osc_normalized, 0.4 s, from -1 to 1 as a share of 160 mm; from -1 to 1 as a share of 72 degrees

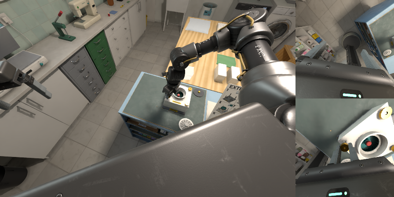R 439 -292 144, 1 0 -100, 42 -91 0, 24. L 411 280 453, 0 0 -100, 0 -100 0, 110. Base. Head -20 58. Camera 115 -23 741, 50 -18 -85, -34 -94 0

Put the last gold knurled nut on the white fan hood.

[-0.023, -0.012, 0.004, -0.001, 0.000, 0.016, 1.00, 0.000, 0.000, 0.000, 0.000, 0.000, 0.000, -1.00, 0.000, 0.000, 0.000, 0.000, 0.000]
